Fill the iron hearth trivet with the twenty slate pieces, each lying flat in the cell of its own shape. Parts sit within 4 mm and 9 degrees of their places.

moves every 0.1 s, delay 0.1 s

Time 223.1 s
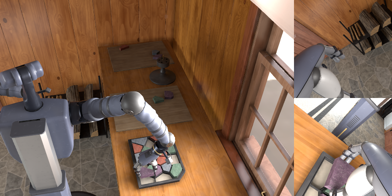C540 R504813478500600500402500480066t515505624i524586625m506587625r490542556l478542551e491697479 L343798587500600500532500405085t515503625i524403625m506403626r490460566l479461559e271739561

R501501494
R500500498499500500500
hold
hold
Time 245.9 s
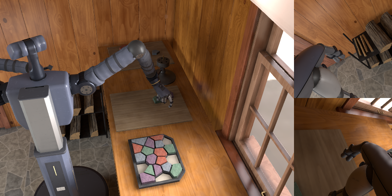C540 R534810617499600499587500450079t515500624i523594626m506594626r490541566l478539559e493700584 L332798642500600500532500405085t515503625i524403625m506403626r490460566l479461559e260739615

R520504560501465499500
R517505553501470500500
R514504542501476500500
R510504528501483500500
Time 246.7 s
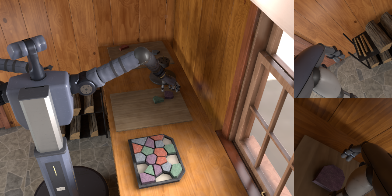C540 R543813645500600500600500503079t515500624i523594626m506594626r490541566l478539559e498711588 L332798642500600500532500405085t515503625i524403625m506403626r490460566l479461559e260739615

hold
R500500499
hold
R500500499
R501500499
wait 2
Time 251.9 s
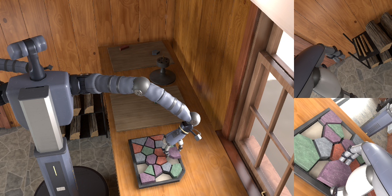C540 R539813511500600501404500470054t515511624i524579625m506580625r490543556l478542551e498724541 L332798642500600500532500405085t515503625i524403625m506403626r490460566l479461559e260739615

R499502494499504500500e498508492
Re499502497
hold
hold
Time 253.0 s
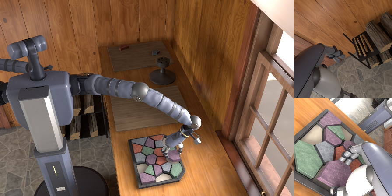C540 R539814509500600500403500476054t515511624i524579625m506580625r490543556l478542551e496729536 L332798642500600500532500405085t515503625i524403625m506403626r490460566l479461559e260739615

R499508501e500507496
R500507500e500509494
hold
hold
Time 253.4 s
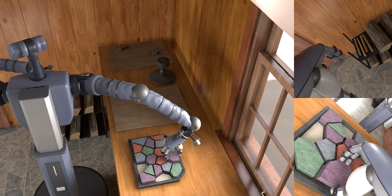C540 R539817509500600500403499476054t515511624i524579625m506580625r490543556l478542551e496732534 L332798642500600500532500405085t515503625i524403625m506403626r490460566l479461559e260739615

hold
hold
hold
R499501500t501507500i500496500m500497500
Rt500501500i500499500m500499500
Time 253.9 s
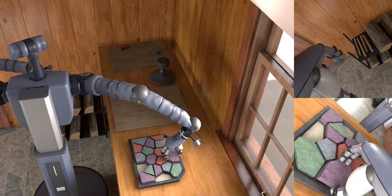C540 R538818509500600500403500476054t515510624i524579625m506580625r490543556l478542551e496732534 L332798642500600500532500405085t515503625i524403625m506403626r490460566l479461559e260739615

Rt500499500i500502500m500501500e499502496
R500498500t500498500i500503500m500503500
R500497500t500497500i500504500m500504500
R500496500t500493500i500510500m500509500r500498503l501498502
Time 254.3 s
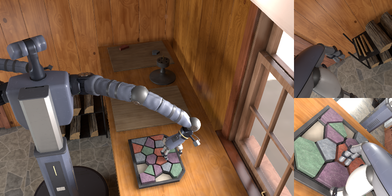C540 R538817509500600500403500476060t516508625i524582625m506583625r490543556l478542551e496732533 L332798642500600500532500405085t515503625i524403625m506403626r490460566l479461559e260739615

R500494500r500498506l501498505
R500491502500499501500t500497500m500505500r500498506l500499504
R498488508500498501500r500500503l500500502
R497488517500496500500r500500502l500500502
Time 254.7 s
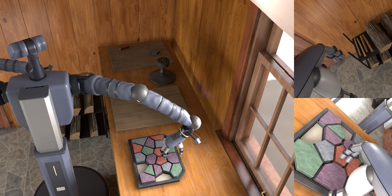C540 R538813511499600500403499474073t515503625i524591625m506590625r490540562l478540555e495728534 L332798642500600500532500405085t515503625i524403625m506403626r490460566l479461559e260739615

R495490533500493499500r500500502
R493494549501490500500r500500502
R492496558500488500500r500500502l501500502
R492497561500488500500r500500502
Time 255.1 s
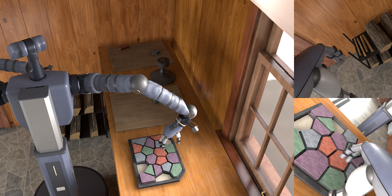C540 R536810530500600500408500461073t515503625i524591625m506590625r490540564l478539558e495716541 L332798642500600500532500405085t515503625i524403625m506403626r490460566l479461559e260739615

R491498561501488500500r500500502e502485521
R491499561501487500500l500500501e503491520
R491499561501487500500e504495521
R491499562500487500500e506499523
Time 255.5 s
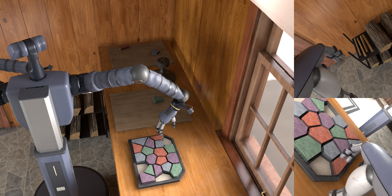C540 R532810557500600500417500444073t515503625i524591625m506590625r490540566l478539559e497711551 L332798642500600500532500405085t515503625i524403625m506403626r490460566l479461559e260739615

R491500562500487500500
R491501561501488500500
R491501561501488500500
R491501561500487500500
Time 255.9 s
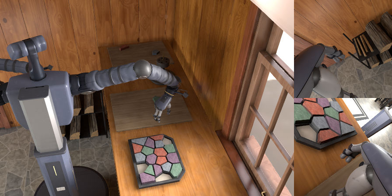C540 R528810584500600500430500429073t515503625i524591625m506590625r490540566l478539559e500713562 L332798642500600500532500405085t515503625i524403625m506403626r490460566l479461559e260739615

R491502561500487500500e510522526
R491503562501487500500
R492503562501487500500
R491504559500488500500
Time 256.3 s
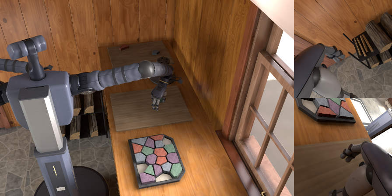C540 R524811611500600500445500416073t515503625i524591625m506590625r490540566l478539559e504724575 L332798642500600500532500405085t515503625i524403625m506403626r490460566l479461559e260739615

R492505552501490500500
R494504542501491500500
R496503529501494500500
R497503517500497499500
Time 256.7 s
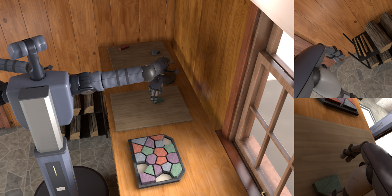C540 R521813630499600500456500410073t515503625i524591625m506590625r490540566l478539559e505738586 L332798642500600500532500405085t515503625i524403625m506403626r490460566l479461559e260739615

R498502507500498499500
R499500502
R500499500
hold
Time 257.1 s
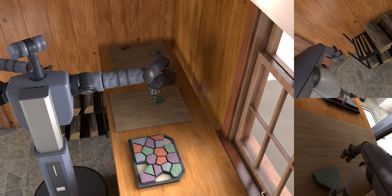C540 R521813632500600500458500409073t515503625i524591625m506590625r490540566l478539559e505740587 L332798642500600500532500405085t515503625i524403625m506403626r490460566l479461559e260739615

R500501500t500504500i499496500m500496500
R502507501500501500500i499495500m500495500
R503513501t500504500i500495500m500495500
R502516501t499504500i500495500m500495500
R501516500t499504500i500495500m500495500
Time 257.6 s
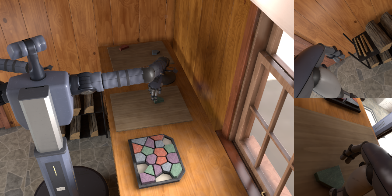C540 R522816632500600500457500410065t516506625i523586625m506586625r490540566l478539559e504741588 L332798642500600500532500405085t515503625i524403625m506403626r490460566l479461559e260739615

R501512499t500504500i500495500m500495500
R500508500t500504500i500495500m500495500
R500504500t500504500i500495500m500495500
R500501500t500504500i500495500m500495500
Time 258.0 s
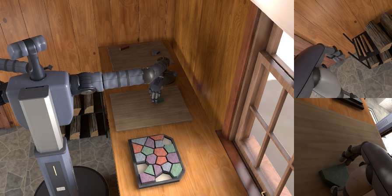C540 R522822632500600500457500410052t515512625i524579625m506579625r490540566l478539559e504744590 L332798642500600500532500405085t515503625i524403625m506403626r490460566l479461559e260739615

Rt500504500i500495500m500499500
Rt500500499i500499500
Rt500505499i500499499m500498499r500500499
Rt501510499i499496499m500495499r500500497l501500498
Rt501514499i499494499m500493499
Rr500500497l501500497
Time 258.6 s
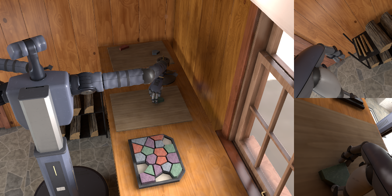C540 R522822632500600500457500410047t515514624i524576625m506576625r490540564l479539558e504744590 L332798642500600500532500405085t515503625i524403625m506403626r490460566l479461559e260739615

R500498500t501513498i499493499m500492498r500500497
R500490500r500500497l501500498
R499481499500501500500r500500497l500500498
R496476493500505500500l500500498
